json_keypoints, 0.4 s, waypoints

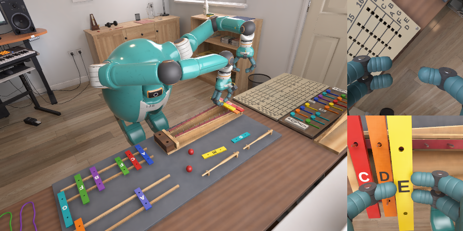R 399 226 97, 0 1 -100, -10 -100 -1, 16, tips 0 -18 130, 12 14 131, -12 14 131. L 339 469 173, 0 0 -100, -85 -53 0, 28, tips 0 23 129, 12 -22 130, -12 -22 130. Base. Camera 956 -511 662, -66 49 -57, 64 77 -7
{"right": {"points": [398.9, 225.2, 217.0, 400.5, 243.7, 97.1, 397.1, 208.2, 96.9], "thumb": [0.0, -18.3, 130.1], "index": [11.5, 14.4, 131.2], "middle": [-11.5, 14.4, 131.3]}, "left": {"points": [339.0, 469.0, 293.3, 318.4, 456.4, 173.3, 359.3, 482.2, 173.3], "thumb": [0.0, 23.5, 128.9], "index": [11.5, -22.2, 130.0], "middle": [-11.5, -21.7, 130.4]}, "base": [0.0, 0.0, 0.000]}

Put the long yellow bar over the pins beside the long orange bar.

{"right": {"points": [398.7, 224.8, 213.0, 399.8, 236.3, 93.1, 397.9, 215.7, 92.9], "thumb": [0.0, -14.3, 128.1], "index": [11.5, 12.4, 130.3], "middle": [-11.5, 11.4, 129.2]}, "left": {"points": [338.9, 468.9, 293.4, 318.4, 456.2, 173.4, 359.3, 482.1, 173.4], "thumb": [0.0, 23.0, 129.0], "index": [11.5, -21.7, 130.0], "middle": [-11.5, -21.8, 130.4]}, "base": [0.0, -0.1, 0.000]}
